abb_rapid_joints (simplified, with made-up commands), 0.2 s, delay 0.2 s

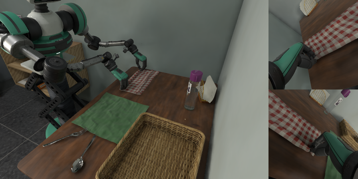R joints 72 3 -95 87 27 -81 92, 463 131 16, 1 1 -100, 100 2 1, 0, tips 14 41 125, 21 51 126, 5 50 125, -12 47 122, -27 49 109. L joints -6 38 16 109 40 -62 1, 458 414 16, 2 0 -100, -100 -2 -2, 0, tips 15 -39 123, 20 -55 125, 5 -52 125, -13 -49 122, -28 -51 109. Torso joints 227. Base. Camera 944 -634 589, -39 74 -55, 89 46 -2
T_ROB_R: MoveAbsJ [72.5,3.4,-95.3,87.4,26.6,-81.2,91.7], v10, fine, tool0;
T_ROB_R: g_MoveTo 0.0;
T_ROB_R: Set_thumb [14.4,41.4,124.9];
T_ROB_R: Set_index [21.4,51.0,125.8];
T_ROB_R: Set_middle [4.8,50.3,125.0];
T_ROB_R: Set_ring [-12.4,47.3,122.0];
T_ROB_R: Set_little [-27.1,49.2,109.5];
T_ROB_L: MoveAbsJ [-5.9,38.5,15.8,109.2,40.3,-62.5,1.2], v10, fine, tool0;
T_ROB_L: g_MoveTo 0.0;
T_ROB_L: Set_thumb [14.6,-39.4,123.3];
T_ROB_L: Set_index [19.7,-55.1,124.8];
T_ROB_L: Set_middle [4.8,-52.3,124.8];
T_ROB_L: Set_ring [-12.8,-49.2,122.1];
T_ROB_L: Set_little [-27.8,-51.1,109.4];
Set_torso [227.3];
Set_base [0.0,0.0,0.0];

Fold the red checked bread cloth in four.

T_ROB_R: MoveAbsJ [73.7,3.6,-95.5,88.1,28.1,-81.9,91.7], v30, fine, tool0;
T_ROB_R: Set_thumb [20.2,80.1,103.0];
T_ROB_R: Set_index [18.8,29.0,114.8];
T_ROB_R: Set_middle [4.9,39.6,119.3];
T_ROB_R: Set_ring [-12.4,47.7,122.0];
T_ROB_R: Set_little [-27.5,49.7,109.4];
T_ROB_L: MoveAbsJ [-5.1,39.2,15.7,109.4,40.6,-64.3,1.8], v20, fine, tool0;
T_ROB_L: Set_thumb [19.9,-73.3,105.4];
T_ROB_L: Set_index [19.4,-37.3,116.5];
T_ROB_L: Set_middle [5.0,-41.5,119.9];
T_ROB_L: Set_ring [-12.8,-48.1,122.1];
T_ROB_L: Set_little [-27.8,-50.1,109.4];
Set_torso [226.2];
Set_base [0.0,-0.2,0.0];
